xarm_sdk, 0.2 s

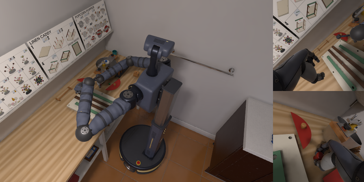R 565 36 870, 0 0 -100, 76 -65 0, 12, tips 15 34 123, 24 62 125, 5 62 125, -10 40 61, -21 40 55. L 410 314 1124, 0 -1 -100, -100 -3 0, 25, tips 15 -19 124, 15 -74 125, 6 -44 74, -10 -40 66, -21 -39 60. Base. Camera -334 761 2090, 36 -56 -75, -79 -60 7
right.set_servo_cartesian([565.0, 35.7, 869.7, -179.9, 0.0, 49.2])
right.set_gripper_position(110)
right.move_thumb(15.4, 34.2, 123.3)
right.move_index(23.5, 61.6, 125.2)
right.move_middle(5.3, 61.6, 124.7)
right.move_ring(-9.8, 40.0, 60.6)
right.move_little(-20.9, 39.8, 54.9)
left.set_servo_cartesian([410.3, 314.4, 1123.9, -179.9, -0.4, -88.4])
left.set_gripper_position(218)
left.move_thumb(15.0, -19.1, 124.0)
left.move_index(15.4, -73.9, 125.4)
left.move_middle(6.1, -43.7, 74.0)
left.move_ring(-9.8, -39.9, 65.9)
left.move_little(-21.4, -38.8, 59.9)
base.move(0.0, 0.0, 0.0)

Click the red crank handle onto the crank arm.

right.set_servo_cartesian([565.0, 35.8, 869.8, -179.9, 0.1, 49.1])
right.set_gripper_position(0)
right.move_thumb(17.1, 51.0, 117.2)
right.move_index(21.8, 52.1, 122.0)
right.move_middle(5.8, 53.6, 121.4)
right.move_ring(-9.8, 40.1, 58.4)
right.move_little(-20.8, 39.9, 53.4)
left.move_thumb(15.1, -19.2, 124.0)
left.move_index(15.4, -73.5, 125.3)
left.move_middle(6.1, -43.8, 74.2)
left.move_ring(-9.8, -39.8, 65.8)
left.move_little(-21.4, -38.8, 59.8)
